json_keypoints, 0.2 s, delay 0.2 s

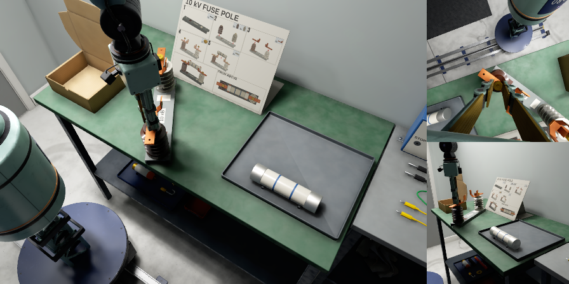R 354 -342 179, 0 0 -100, 46 89 0, 26. Base. Camera -73 -871 918, 49 35 -80, 55 -83 -3
{"arm": {"points": [353.8, -342.3, 299.5, 343.4, -362.6, 179.5, 364.5, -321.9, 179.5]}, "base": [0.0, 0.0, 0.000]}

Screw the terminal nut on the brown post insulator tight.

{"arm": {"points": [353.9, -342.0, 299.7, 338.3, -349.1, 179.7, 369.6, -335.1, 179.7]}, "base": [0.0, -0.1, 0.000]}
